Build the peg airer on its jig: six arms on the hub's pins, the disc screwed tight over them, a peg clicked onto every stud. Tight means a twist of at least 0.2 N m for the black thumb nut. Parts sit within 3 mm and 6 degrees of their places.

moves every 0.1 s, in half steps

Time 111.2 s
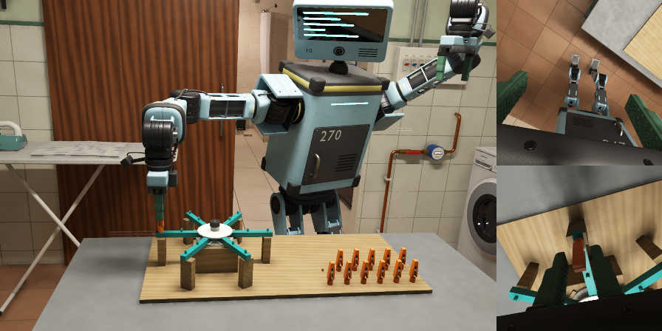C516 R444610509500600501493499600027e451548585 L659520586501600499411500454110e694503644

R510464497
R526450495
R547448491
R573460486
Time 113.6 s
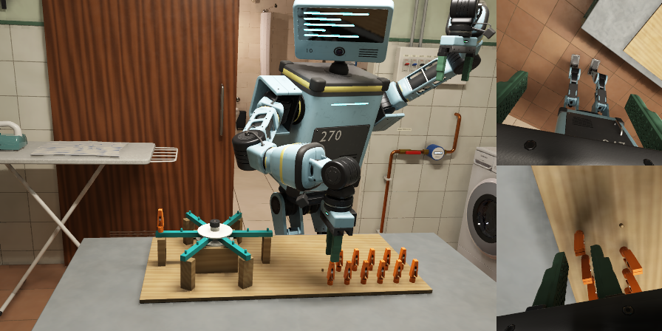C516 R554625487500600501490499599027e503572545 L659520586501600499411500454110e694503644

R504504499
hold
hold
R499514502
R497526503500502500500
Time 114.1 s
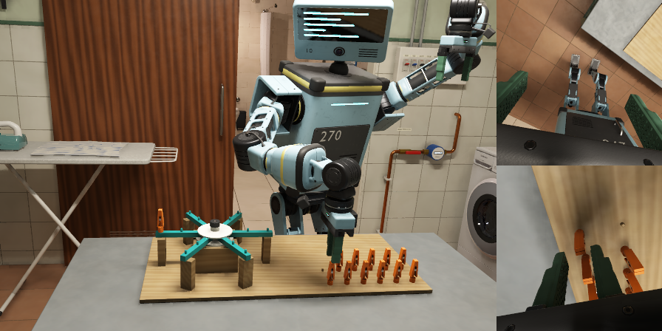C516 R554627487500600501490499599027e504572545 L659520586501600499411500454110e694503644

R499532502
R500530500
R500522500
R500514500
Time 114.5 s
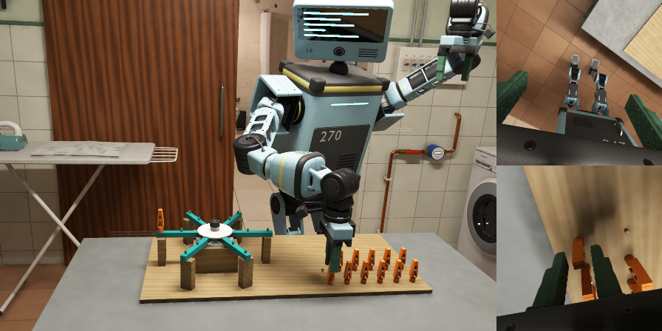C516 R554633488500600501491499600027e504575546 L659520586501600499411500454110e694503644

R500506500
hold
R500500500500500500473
hold
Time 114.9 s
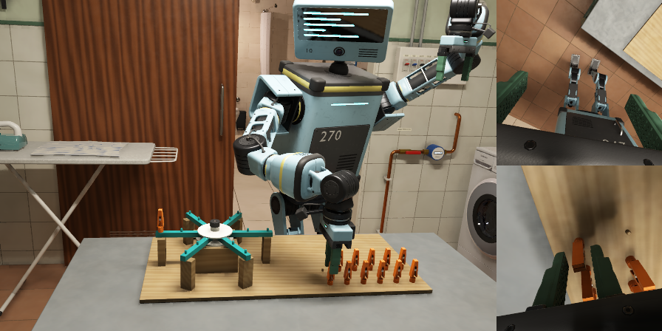C516 R554634488500600501491499600021e504575546 L659520586501600499411500454110e694503644

hold
hold
hold
hold
R500482500
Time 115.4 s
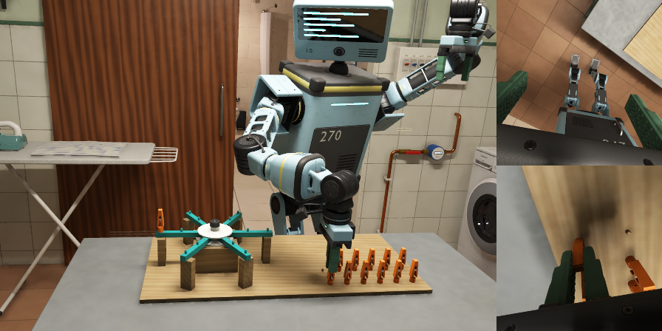C516 R554633488500600501491499600011e504575546 L659520586501600499411500454110e694503644

R498464501
R489448505500504500500
R475442513500508500500
R453436525500514500500
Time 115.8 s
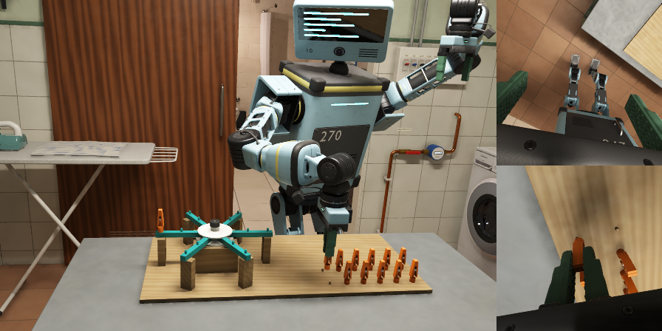C516 R550622490500600500495500600011e500571546 L659520586500600499411500454110e694503644

R431440537500522500500
R415450546502528499500
R409460552502530499500
R405464553502530499500e409466552
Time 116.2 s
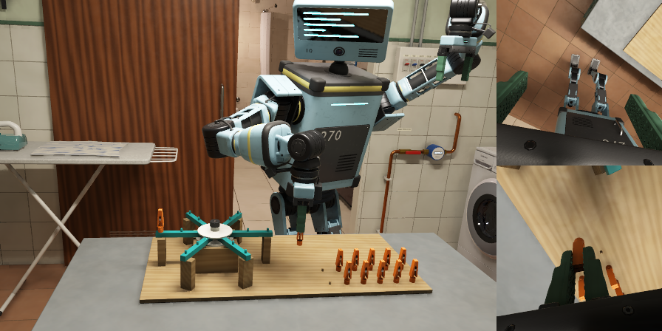C516 R532611500500600500516500599011e482566554 L659520586500600499411500454110e694503644

R405466553502530501500
R405466553502530501500
R407470553502530499500
R407474553500532500500
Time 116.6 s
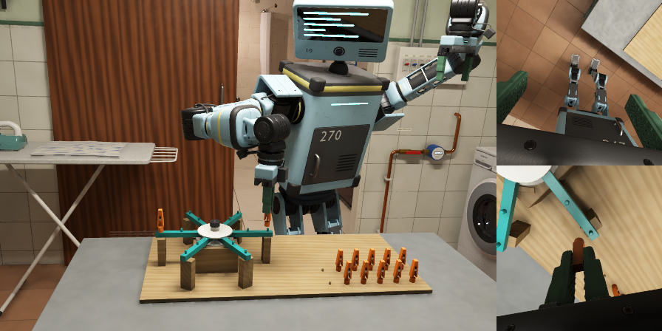C516 R512604511500600500538500593011e464558567 L659520586500600499411500454110e694503644

R405480553500532500500
R405488553502530499500
R407494553502530499500
R407500553500530500500
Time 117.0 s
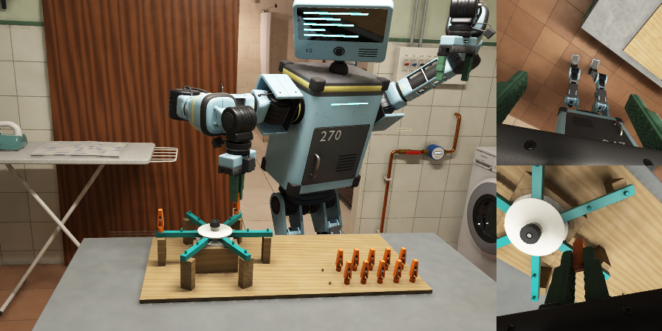C516 R491602523500600500558500581011e451547586 L659520586500600499411500454110e694503644

R406502551500532500500e468458586
R404504551500532500500
R408506550500530500500
R416510548502526501500
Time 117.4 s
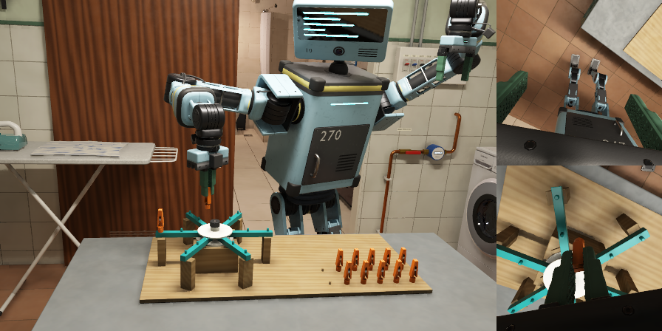C516 R471603535500600500576500566011e445538604 L659520586500600499411500454110e694503644

R425510543502524501500
R446508529500518500500
R465506518500512500500e497498526
R484502509
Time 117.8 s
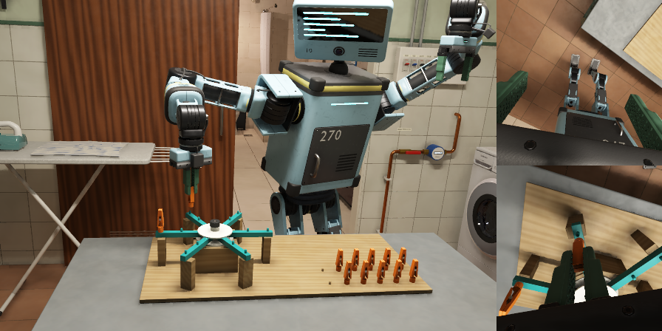C516 R460604541500600501583500556011e445534614 L659520586500600499411500454110e694503644

hold
hold
hold
R500508500
R499514502
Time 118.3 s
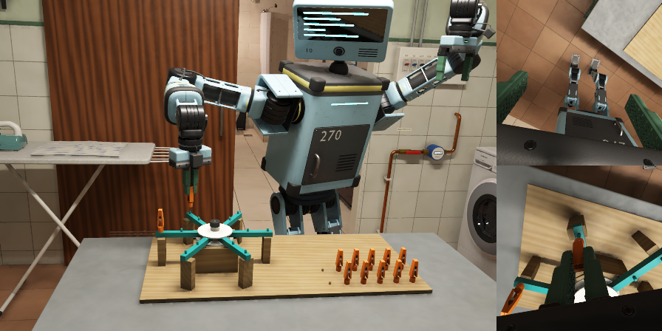C516 R460605541500600501583500556011e444534614 L659520586501600499411500454110e694503644

R499518502
R498518501
R500516500
R500516500
